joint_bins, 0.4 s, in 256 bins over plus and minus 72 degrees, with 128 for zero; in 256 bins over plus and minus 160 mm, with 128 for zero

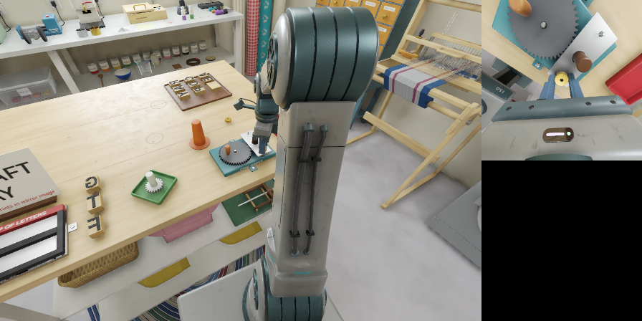R joints 21 15 0 113 0 52 -72, 454 -157 57, 0 0 -100, 78 -63 0, 26. Torso joints 415. Base. Head -23 47. Camera -19 119 568, 63 -26 -73, -38 -92 0

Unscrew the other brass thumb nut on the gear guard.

139 128 140 128 124 128 47 1 128 128 128 128 128 128
